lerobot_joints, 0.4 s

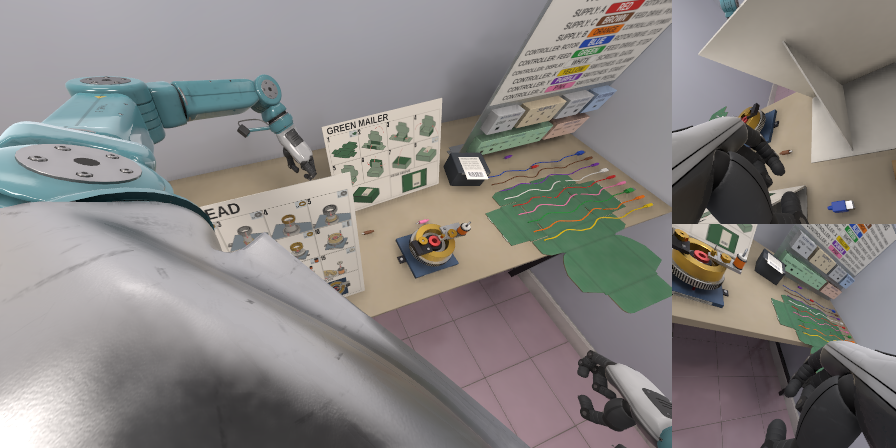R joints 8 85 -44 131 24 -41 60, 340 -329 162, 0 0 -100, 98 20 0, 16, tips 16 25 107, 17 69 107, 6 43 74. L joints 52 72 -66 79 120 -72 -96, 391 417 183, 2 -1 -100, -1 100 -1, 12, tips 17 -28 106, 18 -66 108, 6 -44 74. Torso joints 430. Base. Head 39 58. Camera 86 43 672, 41 33 -85, 63 -78 0
{"right_j1.pos": 7.8, "right_j2.pos": 84.7, "right_j3.pos": -43.5, "right_j4.pos": 130.9, "right_j5.pos": 23.6, "right_j6.pos": -41.2, "right_j7.pos": 60.3, "right_grip.pos": 17, "right_thumb_x.pos": 16.4, "right_thumb_y.pos": 25.3, "right_thumb_z.pos": 106.5, "right_index_x.pos": 17.1, "right_index_y.pos": 69.2, "right_index_z.pos": 107.4, "right_middle_x.pos": 6.3, "right_middle_y.pos": 43.4, "right_middle_z.pos": 74.1, "left_j1.pos": 52.3, "left_j2.pos": 72.1, "left_j3.pos": -66.1, "left_j4.pos": 78.7, "left_j5.pos": 120.5, "left_j6.pos": -72.2, "left_j7.pos": -96.3, "left_grip.pos": 12, "left_thumb_x.pos": 17.4, "left_thumb_y.pos": -28.1, "left_thumb_z.pos": 106.1, "left_index_x.pos": 17.5, "left_index_y.pos": -66.0, "left_index_z.pos": 107.7, "left_middle_x.pos": 6.4, "left_middle_y.pos": -43.5, "left_middle_z.pos": 74.4, "t1.pos": 430.3, "forward.pos": 0.0, "left.pos": 0.0, "turn_left.pos": 0.0, "pan.pos": 39.0, "tilt.pos": 58.3}

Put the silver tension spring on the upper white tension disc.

{"right_j1.pos": 7.8, "right_j2.pos": 84.6, "right_j3.pos": -43.5, "right_j4.pos": 131.0, "right_j5.pos": 23.6, "right_j6.pos": -41.2, "right_j7.pos": 60.2, "right_grip.pos": 16, "right_thumb_x.pos": 16.4, "right_thumb_y.pos": 25.3, "right_thumb_z.pos": 106.6, "right_index_x.pos": 17.7, "right_index_y.pos": 68.6, "right_index_z.pos": 107.4, "right_middle_x.pos": 6.3, "right_middle_y.pos": 43.3, "right_middle_z.pos": 73.8, "left_j1.pos": 40.7, "left_j2.pos": 78.5, "left_j3.pos": -67.8, "left_j4.pos": 80.2, "left_j5.pos": 123.6, "left_j6.pos": -72.2, "left_j7.pos": -117.2, "left_grip.pos": 12, "left_thumb_x.pos": 18.1, "left_thumb_y.pos": -28.4, "left_thumb_z.pos": 106.1, "left_index_x.pos": 17.4, "left_index_y.pos": -65.8, "left_index_z.pos": 108.4, "left_middle_x.pos": 6.3, "left_middle_y.pos": -43.0, "left_middle_z.pos": 74.0, "t1.pos": 430.4, "forward.pos": 0.0, "left.pos": 0.1, "turn_left.pos": 0.0, "pan.pos": 39.0, "tilt.pos": 58.2}
